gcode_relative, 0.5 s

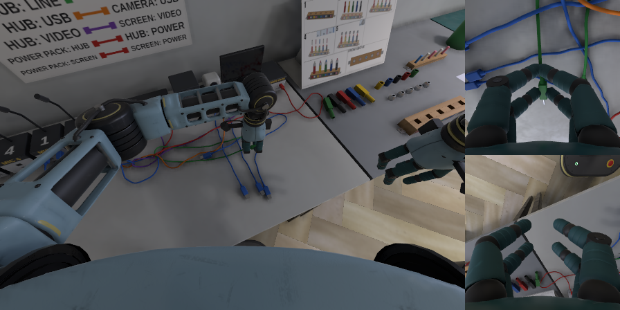R 291 -371 190, 1 0 -100, 0 100 0, 27, tips 18 -21 131, 19 21 131, -19 21 131, -19 -21 131. L 446 -60 58, 0 0 -100, 100 9 0, 0, tips 19 0 129, 19 -8 131, -19 -10 130, -19 12 131. Base. Head 0 60. Camera 119 -2 570, 50 0 -87, 0 -100 0

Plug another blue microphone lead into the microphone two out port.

T2 G91 G1 X-66.7 Y27.1 Z5.6 A-0.4 B-0.1 C-35.7 S0.0
